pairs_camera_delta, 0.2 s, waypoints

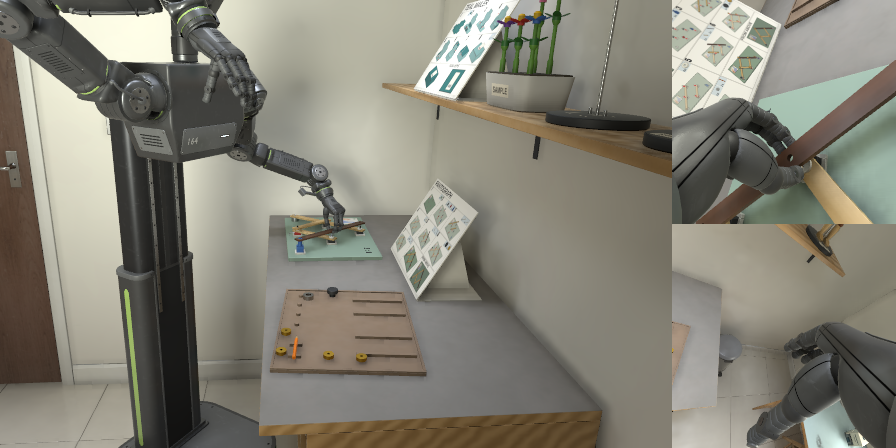R -182 -213 902, -3 95 30, 87 18 -46, 81, tips 13 -10 103, 18 89 104, 3 90 105, -11 90 102, -24 88 86. L -14 19 1893, -3 95 30, -72 -23 66, 19, tips 13 -23 104, 20 -55 105, 5 -55 105, -9 -36 47, -18 -35 43. Base. Camera 657, 3 -95 -30

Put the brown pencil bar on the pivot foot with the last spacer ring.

R: position x=+0 y=+0 z=+0 rotation rx=+0.0 ry=+0.0 rz=+0.0 | L: position x=+0 y=+3 z=-1 rotation rx=+0.2 ry=+0.6 rz=-0.2 grip=-15 thumb thumb_x=+2 thumb_y=-14 thumb_z=-4 index index_x=-1 index_y=+8 index_z=-2 middle middle_x=+0 middle_y=+6 middle_z=-2 ring ring_x=+0 ring_y=+0 ring_z=+0 little little_x=+0 little_y=+0 little_z=+0 | base forward=+0 left=+0 turn_left=+0.0
